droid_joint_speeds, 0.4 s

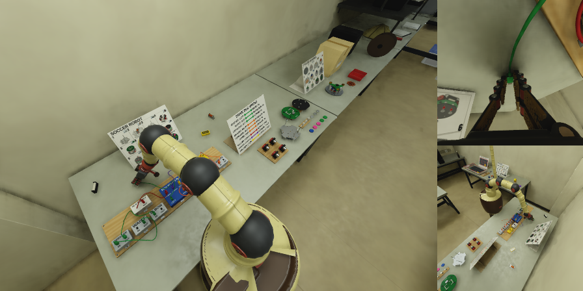R joints -5 64 19 71 -92 -28 63, 771 192 27, 33 50 -80, -67 72 17, 15. Torso joints 351. Base. Camera 36 141 1075, 44 -42 -80, -69 -72 1

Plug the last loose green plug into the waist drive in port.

[0.00, -0.05, 0.00, 0.05, -0.01, 0.00, 0.01, 1.00, 0.000, 0.000, 0.000, 0.000]
